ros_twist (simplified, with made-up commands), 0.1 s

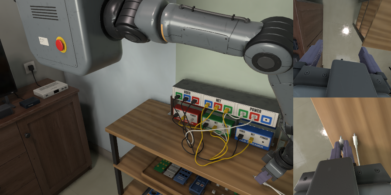R 223 -609 60, 9 39 -92, 97 -23 0, 11. L 360 370 359, 0 0 -100, 0 -100 0, 94. Base. Camera -471 -667 704, 69 55 -46, 60 -80 -5

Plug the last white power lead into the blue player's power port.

right_twist: {linear: {x: 0.073, y: 0.023, z: 0.209}, angular: {x: 0.00, y: -0.01, z: -0.60}}
right_gripper: {position: 0.000}
left_twist: {linear: {x: 0.000, y: 0.000, z: 0.000}, angular: {x: 0.00, y: 0.00, z: 0.00}}
left_gripper: {position: 0.094}
cmd_vel: {linear: {x: 0.000, y: 0.000}, angular: {z: 0.00}}
